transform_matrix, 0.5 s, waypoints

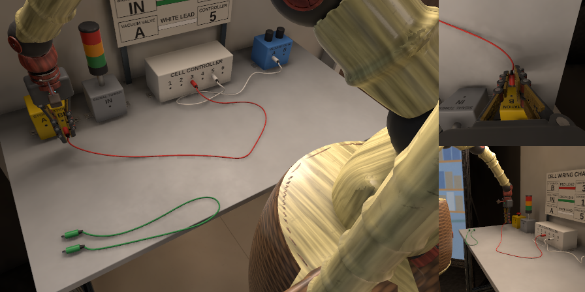R 681 372 71, 0 0 -100, -3 100 0, 13. Base. Camera -58 388 729, 56 -39 -73, -51 -85 7
matrix: -1.000 -0.027 0.000 0.681 -0.027 1.000 0.000 0.372 0.000 0.000 -1.000 0.071; gripper: 0.013
base: 0.000 0.000 0.000

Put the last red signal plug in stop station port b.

matrix: -1.000 -0.008 0.000 0.702 -0.008 1.000 0.000 0.372 0.000 0.000 -1.000 0.063; gripper: 0.000
